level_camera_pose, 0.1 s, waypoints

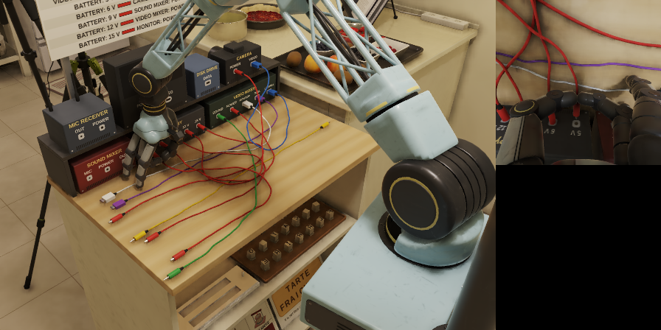R -251 800 1127, -3 100 8, -71 4 -70, 0, tips 0 -13 158, 30 94 177, 0 7 161, -30 95 177. Camera 832, 0 59 81, 100 0 0
R437700532497600508429504430000t500500500i500500500m500500500r500500500

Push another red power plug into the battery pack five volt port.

R434701534t500505497m500492495r500499500
